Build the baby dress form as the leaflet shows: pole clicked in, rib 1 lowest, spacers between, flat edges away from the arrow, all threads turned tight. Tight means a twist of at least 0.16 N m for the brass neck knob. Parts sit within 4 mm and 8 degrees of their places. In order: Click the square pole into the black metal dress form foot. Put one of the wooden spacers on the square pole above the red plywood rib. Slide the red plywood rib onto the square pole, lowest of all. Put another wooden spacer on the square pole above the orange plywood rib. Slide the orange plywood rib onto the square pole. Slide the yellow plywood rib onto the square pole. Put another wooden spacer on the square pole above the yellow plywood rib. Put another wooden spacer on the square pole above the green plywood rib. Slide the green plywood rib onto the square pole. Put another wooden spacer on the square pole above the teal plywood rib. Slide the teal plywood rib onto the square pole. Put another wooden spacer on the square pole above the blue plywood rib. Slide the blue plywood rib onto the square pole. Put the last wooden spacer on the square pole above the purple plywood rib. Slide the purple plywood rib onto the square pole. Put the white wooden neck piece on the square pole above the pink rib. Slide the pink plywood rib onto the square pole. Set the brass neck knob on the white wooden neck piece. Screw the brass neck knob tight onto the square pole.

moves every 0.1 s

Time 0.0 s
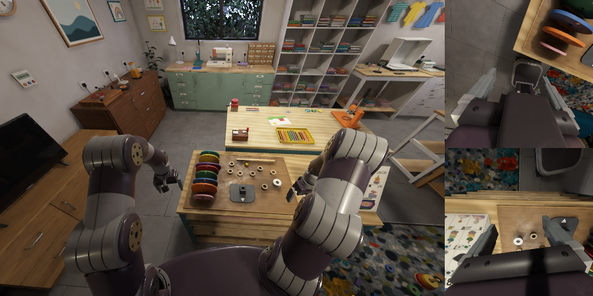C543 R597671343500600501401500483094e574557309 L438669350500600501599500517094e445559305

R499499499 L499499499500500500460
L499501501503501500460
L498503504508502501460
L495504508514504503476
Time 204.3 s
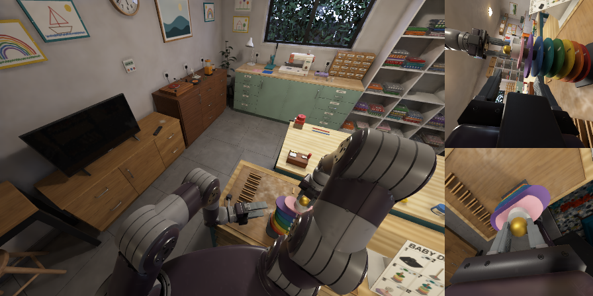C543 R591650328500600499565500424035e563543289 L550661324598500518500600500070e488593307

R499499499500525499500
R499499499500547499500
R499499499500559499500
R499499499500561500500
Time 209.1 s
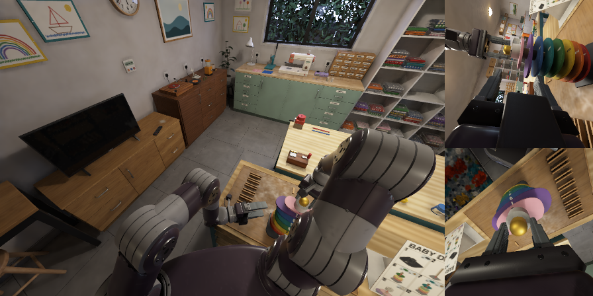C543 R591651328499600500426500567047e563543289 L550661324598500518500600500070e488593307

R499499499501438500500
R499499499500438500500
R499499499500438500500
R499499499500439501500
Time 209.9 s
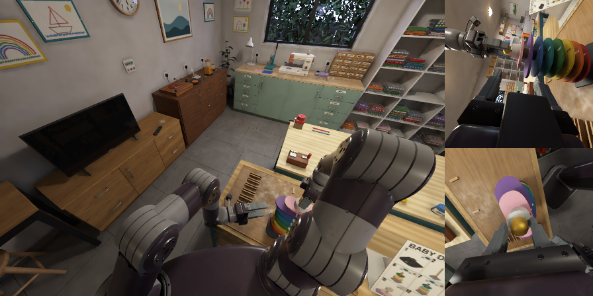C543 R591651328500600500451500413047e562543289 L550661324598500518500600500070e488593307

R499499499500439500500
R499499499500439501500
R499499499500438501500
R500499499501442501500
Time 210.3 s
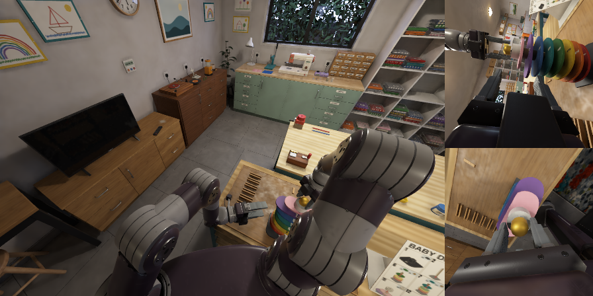C543 R591651328499600499537499407047e563543289 L550661324598500518500600500070e488593307

R499499499501463500500
hold
hold
hold
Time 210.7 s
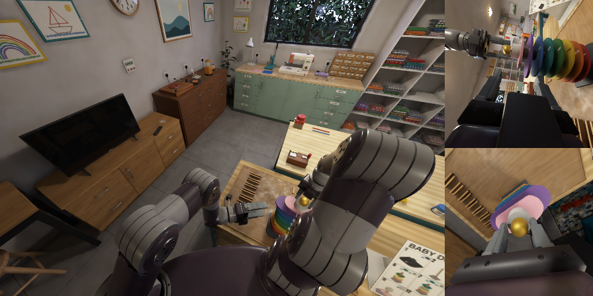C543 R591651328500600500565500424047e562543289 L550661324598500518500600500070e488593307

R500499499500500500460
R500499499500500500460
R499499499500500500465
hold
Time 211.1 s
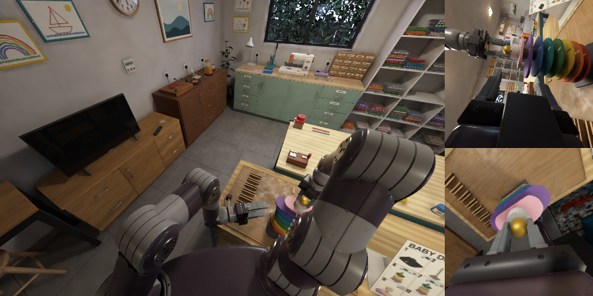C543 R591651328500600499565500424035e563543289 L550661324598500518500600500070e488593307

R499499499500514500500
R499499499500537499500
R499499499500555499500
R499499499500561499500
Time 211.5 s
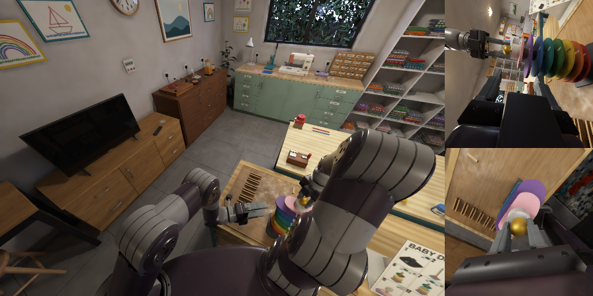C543 R591651328500600500525500403035e562543289 L550661324598500518500600500070e488593307

R499499499499562499500
R499499499499562499500
R499499500499553500500
R499499500499537500500
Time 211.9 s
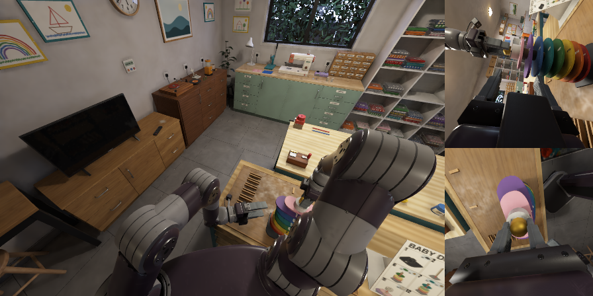C543 R591651328500600500444500417035e562543289 L550660324598500518500600500070e488593307

R499499500500525500500
R499499500500521500500
R499499500500521500500
R499499500500521500500
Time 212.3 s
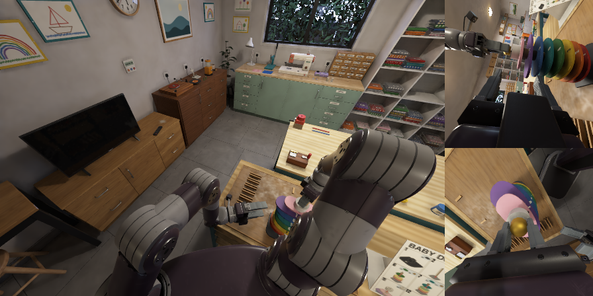C543 R591651328500600500419500441035e562543289 L550660324598500518500600500070e488593307

R499499500500529500500
R499499500499545500500
R499499500499556500500
R499499500500561499500
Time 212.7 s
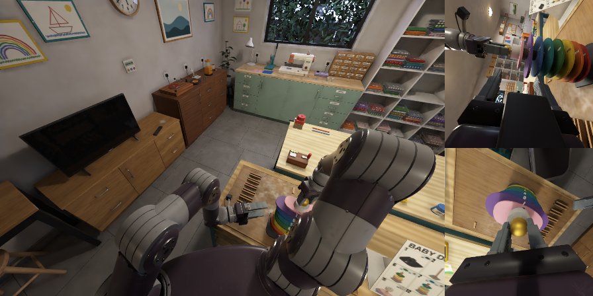C543 R591651328500600499400500496035e563543289 L550660324598500518500600500070e488593307

R499499500500562499500
R500499501500562499500
R500499500500562499500
R500499500499562499500
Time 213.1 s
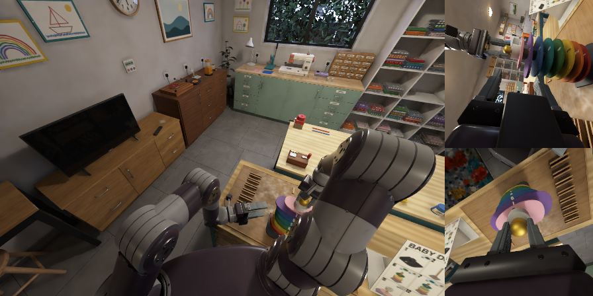C543 R591651328499600500435500576035e563543289 L550660324598500518500600500070e488593307

R500499500499561499500
R500499500499561499500
R500499500499562498500
R500499499499563499500
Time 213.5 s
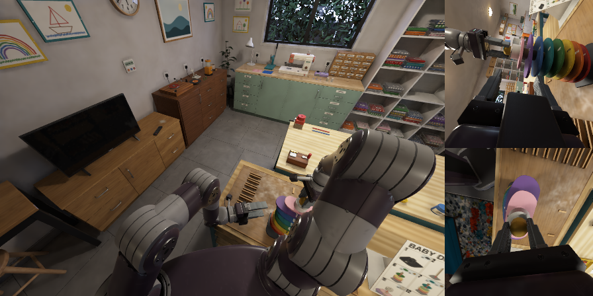C543 R591651328499600500518500598035e563543289 L550660324598500518500600500070e488593307

R500499499499553499500
R500499499499537499500
R500499499499525499500
R500499499500521500500
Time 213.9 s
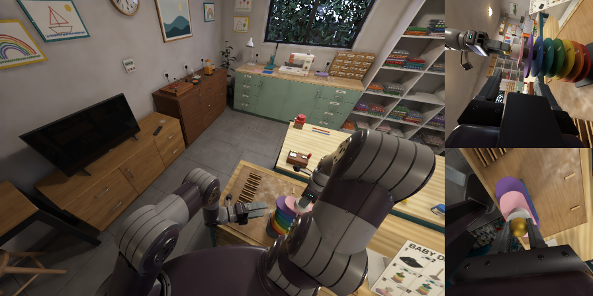C543 R591651328500600500570500571035e563543289 L550661324598500518500600500070e488593307

R500499499500520500500
R500499499500520500500
R500499499499529500500
R500499499499545500500
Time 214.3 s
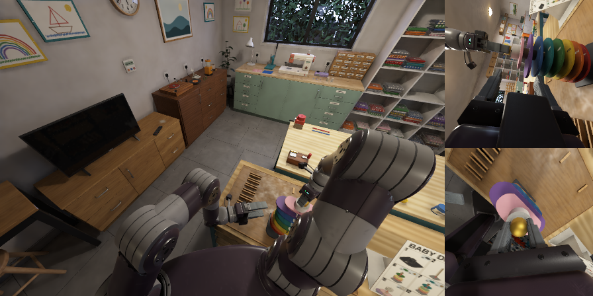C543 R591651328500600500590500543035e563543289 L550661324598500518500600500070e489593307

R499499499499556499500
R499499499499561499500
R499499499500548500512
R499499499500525500500
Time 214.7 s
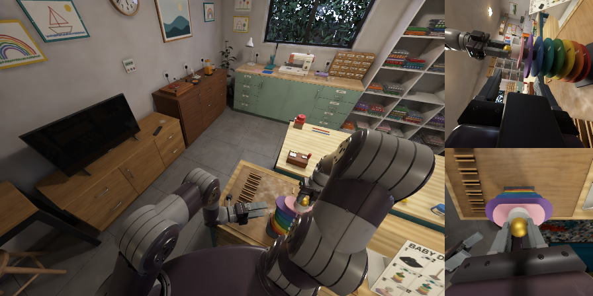C543 R591651328499600500594501467046e563543289 L550661324598500518500600500070e488593307

hold
hold
R499499499500486499500
R499499499500462500500
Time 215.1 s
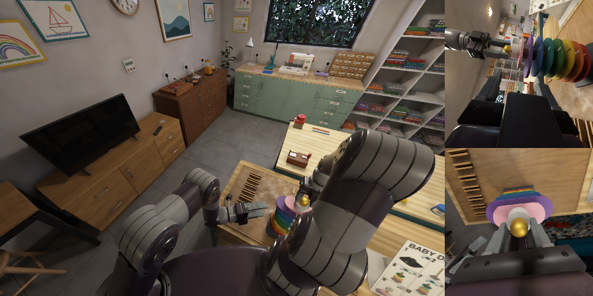C543 R591651328500600500595500467047e562543289 L550661324598500518500600500070e488593307

R499499498500445500500
R499499499501439501500
R499499499501438501500
R500499499501438501500
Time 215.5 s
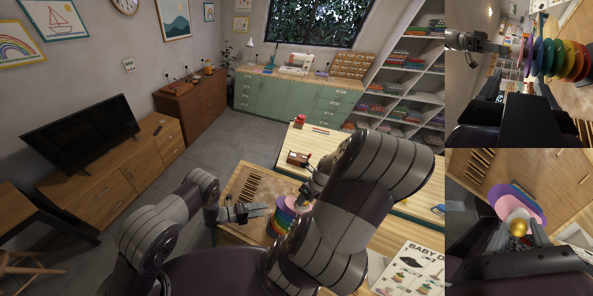C543 R591651328500600500587500549047e562543289 L550661324598500518500600500070e488593307

R499499499500439500500
R499499499500439500500
R499499499500438501500
R499499498501438501500
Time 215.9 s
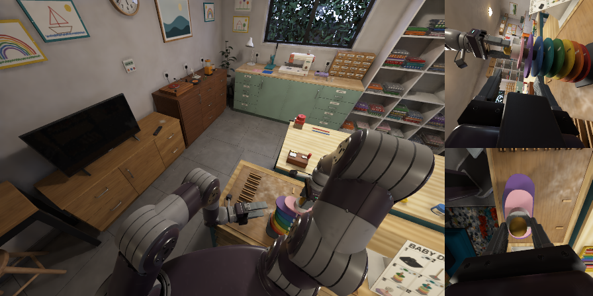C543 R591651328500600500528500596047e563543289 L550661324598500518500600500070e488593307

R499499499501438501500
R499499499500438501500
R499499499500438500500
R499499499501438500500
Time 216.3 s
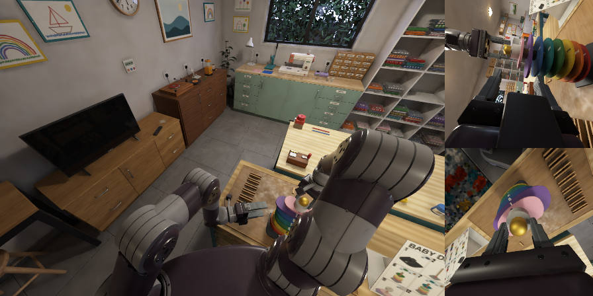C543 R591651328500600500434500575047e563543289 L550661324598500518500600500070e488593307

R499499499501439501500
R499499498500439501500
R499499499500439500500
R499499499501438500500
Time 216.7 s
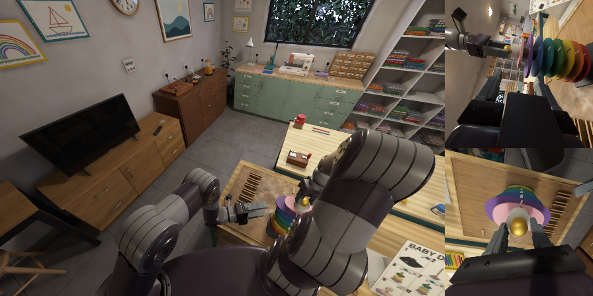C543 R591651328499600500400499496047e563543289 L550661324598500518500600500070e488593307

R499499499501437500500
R499499499500438500500
R499499499500439500500
R499499499501438501500
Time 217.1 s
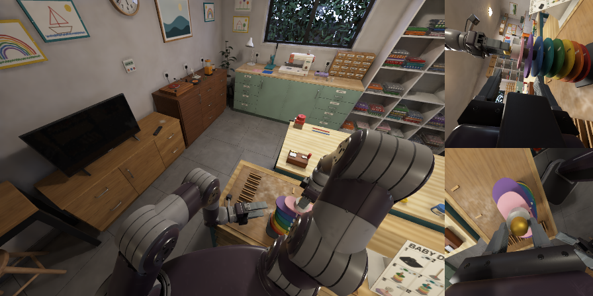C543 R591651328500600499441499420047e562543289 L550661324598500518500600500070e488593307

R500499499501438501500
R500499499501439500500
R499499499501438500500
R498499498500439500500
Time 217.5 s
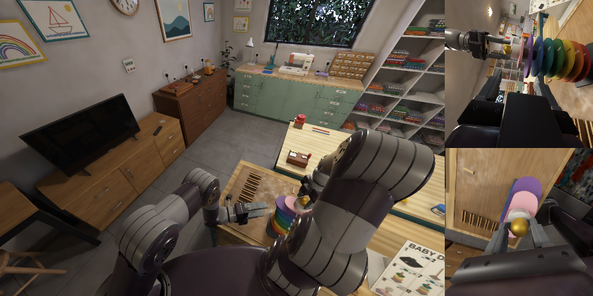C543 R591651328500600500526500403047e563543289 L550661324598500518500600500070e488593307

R499499498500452500500
R499499499500475500500
hold
hold
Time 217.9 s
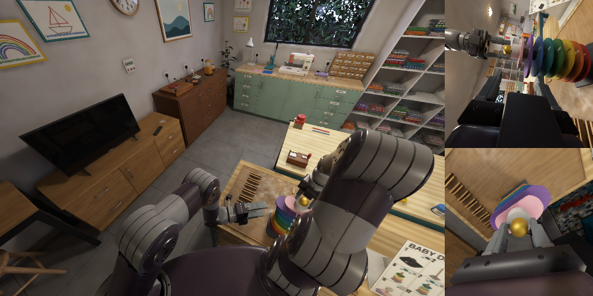C543 R591651328500600499565499424047e562543289 L550661324598500518500600500070e488593307

R499499499501500500500
hold
hold
hold
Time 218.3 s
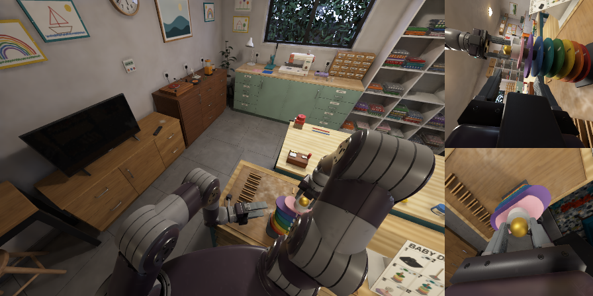C543 R591651328500600500565500424047e562543289 L550661324598500518500600500070e488593307

R499499499500500500460
R499499499500500500460
R499499499500500500460
R499499499500500500490
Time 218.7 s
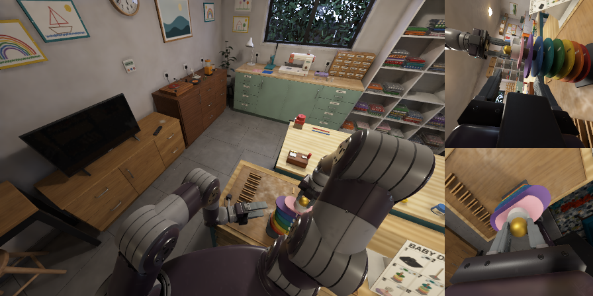C543 R591651328500600500565500424036e562543289 L550661324598500518500600500070e488593307

R499499499500514500490
R499499499500538500490
R499499499499555499500
R499499499499561499500
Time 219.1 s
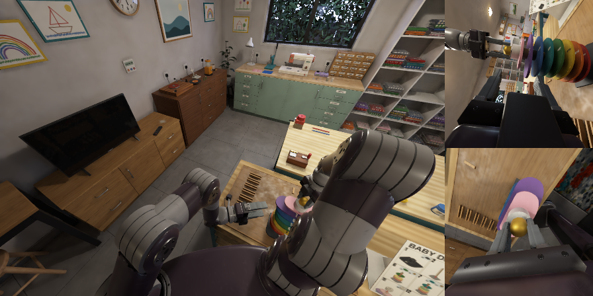C543 R591651328500600500513500401036e562543289 L550661324598500518500600500070e488593307

R499499499499561499500
R499499499499561500500
R499499500499561500500
R499499500499562500500
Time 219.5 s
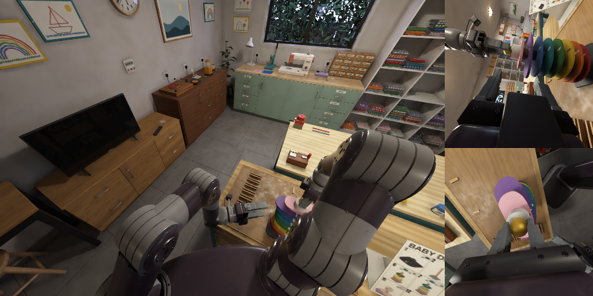C543 R591651328500600500431500427036e562543289 L550660324598500518500600500070e488593307

R499499500499562500500
R499499500499561500500
R499499500499562500500
R499499500499562500500
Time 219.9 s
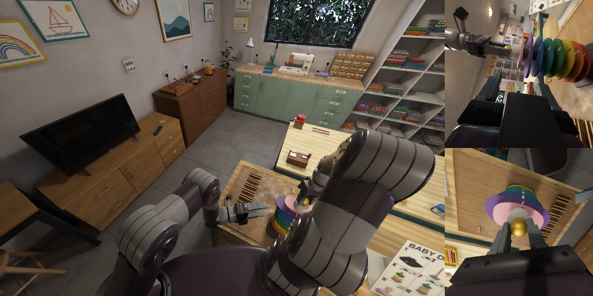C543 R591651328500600500400500508036e563543289 L550660324598500518500600500070e488593307

R499499500500553500500
R500499500500537499500
R500499500500525499500
R500499500500521499500
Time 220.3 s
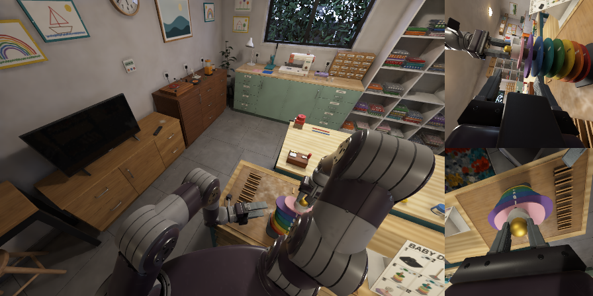C543 R591651328499600500417500556036e563543289 L550660324598500518500600500070e488593307

R500499500500521499500
R500499500500520499500
R500499500500529499500
R500499500499545499500
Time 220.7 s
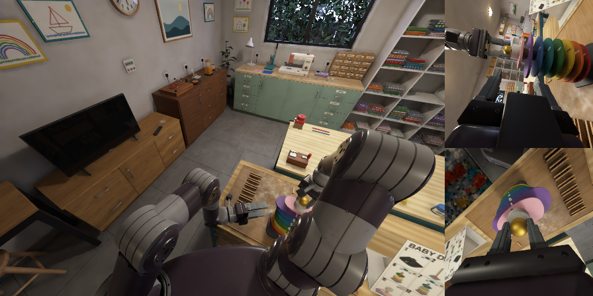C543 R591651328499600500446499584036e563543289 L550660324598500518500600500070e488593307

R500499500499556499500
R500499500499561499500
R500499500499562499500
R500499499499561499500
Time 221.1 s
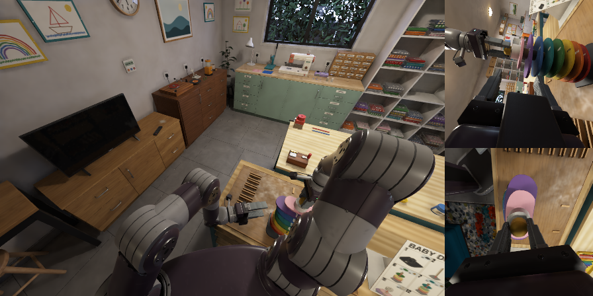C543 R591651328499600500530500595036e563543289 L550660324598500518500600500070e488593307

R500499499499561499500
R500499499499562499500
R500499499499562499500
R500499499499561499500
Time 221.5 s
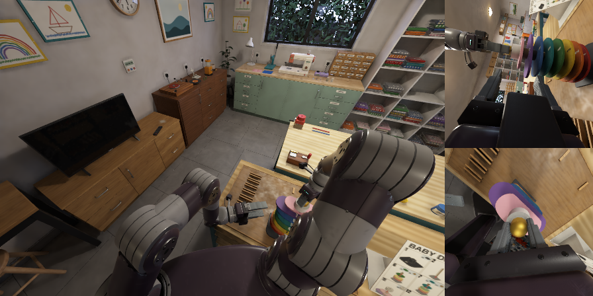C543 R591651328500600500593500537036e563543289 L550661324598500518500600500070e488593307

R499499499499553499500
R499499499499538500500
R499499499500525500500
R499499499500521499500
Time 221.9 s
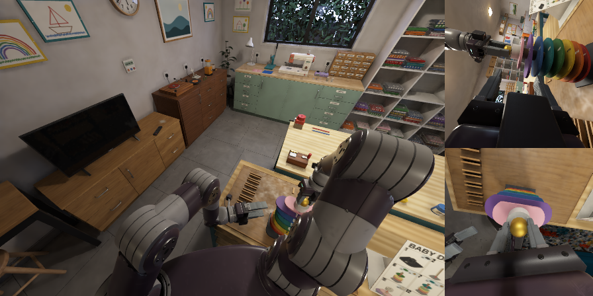C543 R591651328500600500599500486036e563544289 L550661324598500518500600500070e488593307

R499499499500520499500
R500499499500520500500
R500499499500516500512
R499499499500508499500
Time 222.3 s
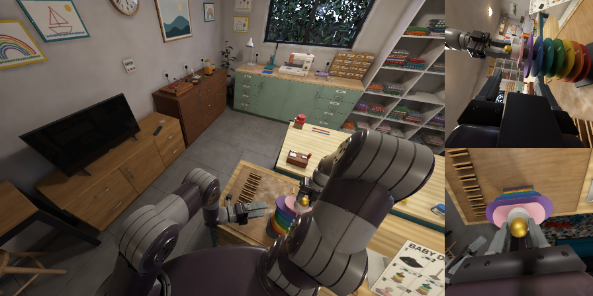C543 R591651328499600500592501461048e563544289 L550661324598500518500600500070e488593307

hold
hold
R499499499500487500500
R499499499500463501500
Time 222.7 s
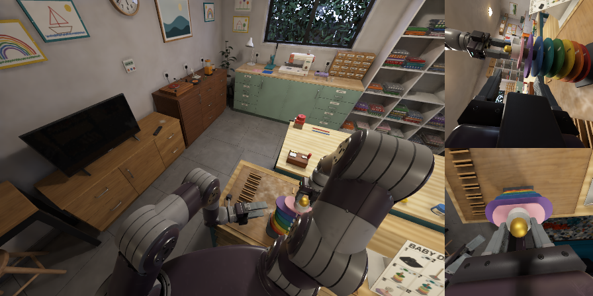C543 R591651328500600500596500474048e562543289 L550661324598500518500600500070e488593307

R499499499500445501500
R499499499501439501500
R499499499501438500500
R499499498501438500500
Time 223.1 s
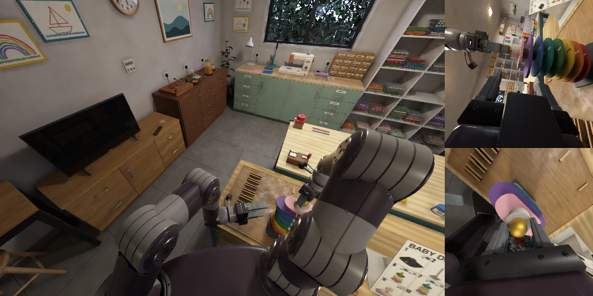C543 R591651328500600500582500557048e563544289 L550661324598500518500600500070e488593307

R499499499500438501500
R499499499500438501500
R499499499500448501500
R499499499501463500500
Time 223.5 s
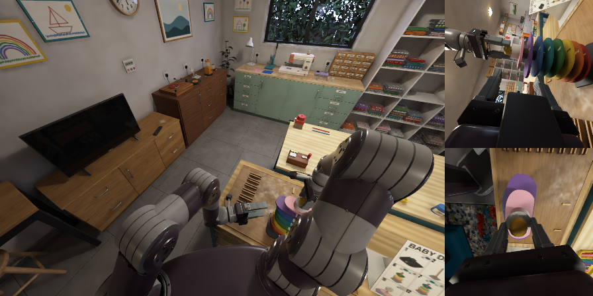C543 R591651328500600499516501599048e563544289 L550661324598500518500600500070e488593307

R499499499501475500500
R499499498500479500500
R499499499500480500500
R499499499500480500500
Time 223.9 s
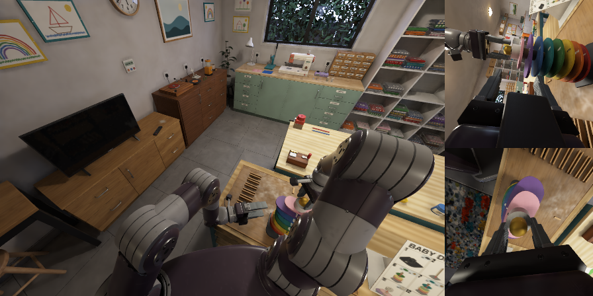C543 R591651328500600500484500599048e563544289 L550661324598500518500600500070e488593307

R499499499500472500500
R499499499500455501500
R499499499500443501500
R499499499501440501500
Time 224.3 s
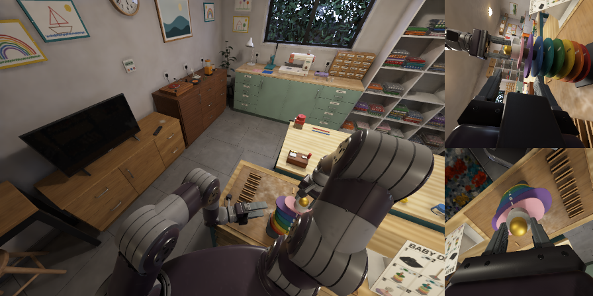C543 R591651328500600499435500576048e563544290 L550661324598500518500600500070e488593307

R499499499501438500500
R499499499501437500500
R499499499500438500500
R500499499500438500500
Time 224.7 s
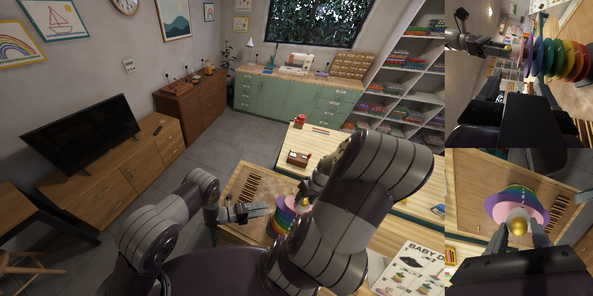C543 R591651328500600500401500484048e563544289 L550661324598500518500600500070e488593307

R500499499500439501500
R499499499501439501500
R499499499501439500500
R499499498501439500500
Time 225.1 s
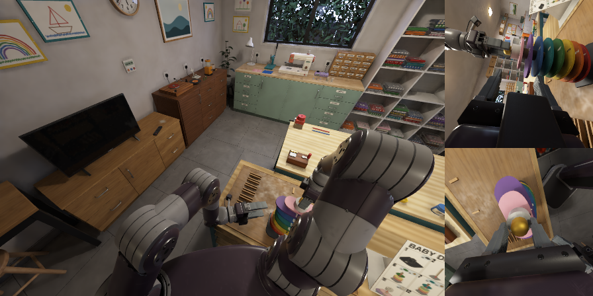C543 R591651328500600500450500413048e563544289 L550661324598500518500600500070e488593307

R499499498500438500500
R499499499500439500500
R499499499501439501500
R499499499501438501500
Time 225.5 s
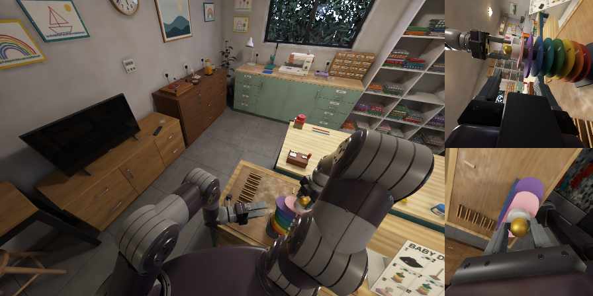C543 R591651328499600500536500407048e563544289 L550661324598500518500600500070e488593307

R499499499501451500500
R499499499500475500500
hold
hold
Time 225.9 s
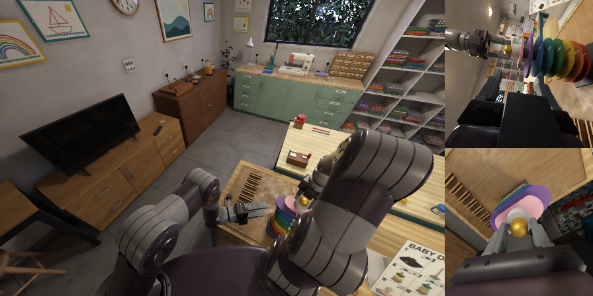C543 R591651328500600499565500424048e563544290 L550661324598500518500600500070e488593307

R499499499501501500460
R499499499501500500460
R499499499500500500460
hold
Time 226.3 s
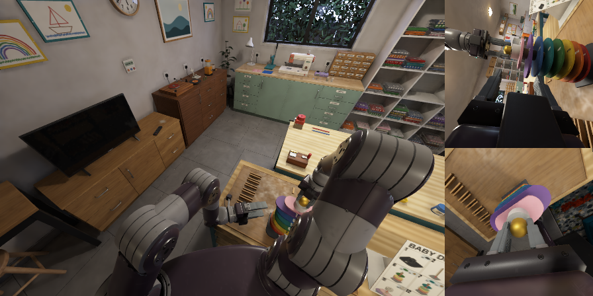C543 R591651328499600500564500424035e563544290 L550661324598500518500600500070e488593307

R499499499500504500500
R499499499500525499500
R499499499499548499500
R499499499499559499500
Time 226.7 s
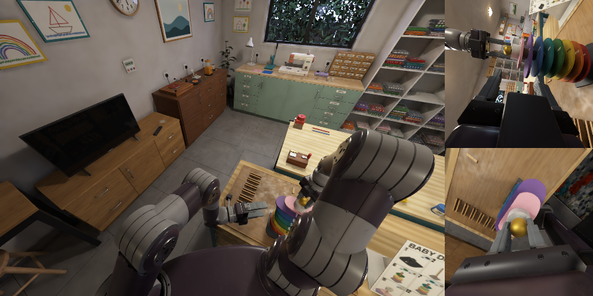C543 R591651328499600500524500403035e563544289 L550661324598500518500600500070e488593307

R499499499499562499500
R499499499499562499500
R499499499499562500500
R499499500499562500500
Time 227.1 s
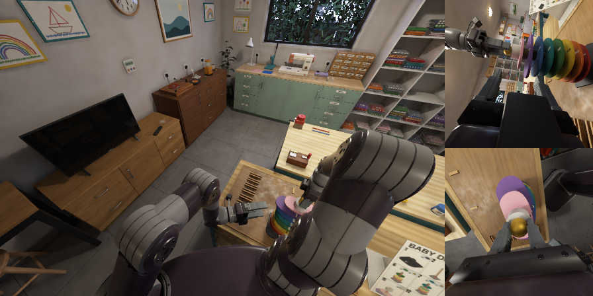C543 R591651328500600501439500420035e563544289 L550660324598500518500600500070e488593307

R499499500499561500500
R499499500499561500500
R499499500499561500500
R499499500499562500500
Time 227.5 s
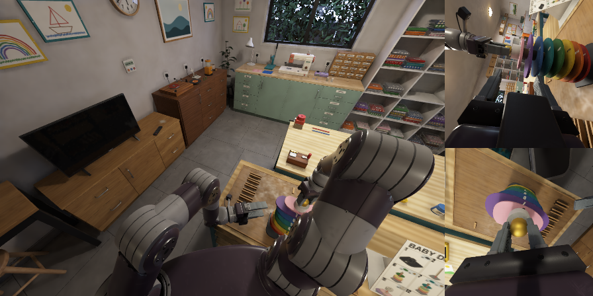C543 R591651328500600500400500497035e563544289 L550660324598500518500600500070e488593307

R499499501500562500500
R499499501500562500500
R500499501500559499500
R500499500500545499500
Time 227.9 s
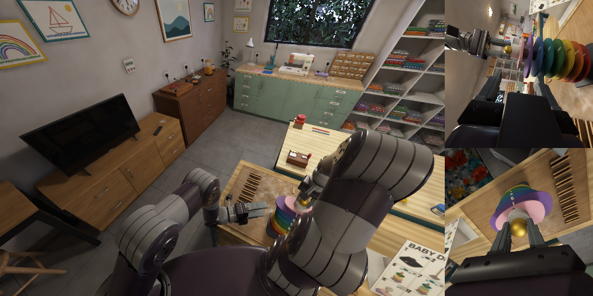C543 R591651328499600500432500573035e563544290 L550660324598500518500600500070e488593307

R500499500500530499500
R500499500499523499500
R500499500499520499500
R500499500500520499500
